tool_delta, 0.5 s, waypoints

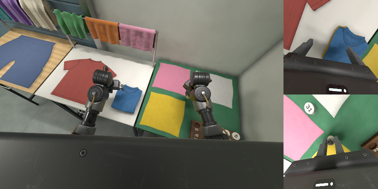R 308 690 364, 12 99 9, 59 0 -81, 24. L -179 660 397, 1 96 29, 100 0 -4, 110. Base. Camera 1563, 0 88 48, 100 0 0

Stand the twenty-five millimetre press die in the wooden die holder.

R479702496497500520495 L500500500 B500500500
